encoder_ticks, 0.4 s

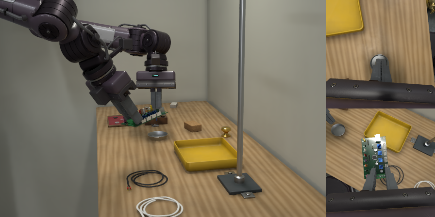R joints 53 3 -67 42 -47 -12 -155, 599 78 135, 20 51 -84, 97 -23 9, 19. L joints 12 -5 36 75 -39 -81 125, 493 306 80, 14 -24 -96, -86 -51 0, 0. Torso joints 931. Camera 1192 -616 375, -57 78 -24, 81 58 -3
2649,2088,1284,2522,1514,1914,290,19,2186,1997,2456,2896,1601,1129,3466,0,931

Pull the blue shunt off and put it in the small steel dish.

2649,2088,1284,2523,1514,1914,290,0,2174,2023,2431,2849,1634,1184,3464,0,930
